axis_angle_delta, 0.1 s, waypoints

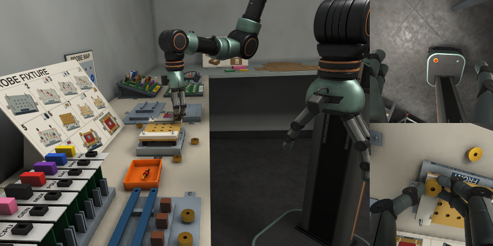R 468 -307 81, 0 0 -100, 41 91 0, 14, tips 0 -16 144, 12 16 146, -12 15 146. L 484 182 114, 0 0 -100, 0 -100 0, 126, tips 0 75 145, 12 -74 147, -12 -74 147. Base. Camera 941 364 348, -56 -75 -35, -79 61 -5

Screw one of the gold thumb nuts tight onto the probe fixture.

right position: -0.1 0.1 0.1; rotation: 0.00 0.00 -1.00 41.3; gripper: 0.1; thumb: 0.0 2.0 -1.0; index: 0.0 -1.5 -0.6; middle: 0.0 -1.5 -0.6
left position: 0.1 0.0 0.0; rotation: -0.49 -0.87 0.01 0.1
base: 0.0 0.0 0.0
